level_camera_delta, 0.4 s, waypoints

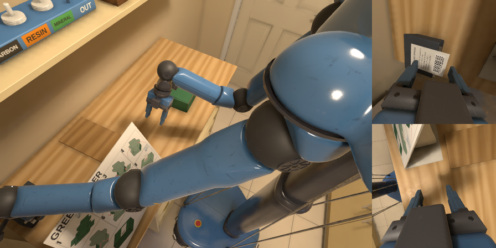R -70 715 522, -21 94 -28, -90 -7 44, 60. L -458 777 161, -27 95 14, 85 31 -43, 78. Base. Camera 889, 7 82 57, 100 -9 0

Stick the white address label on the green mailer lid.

R500500500 L492524503500500500500 B500500500
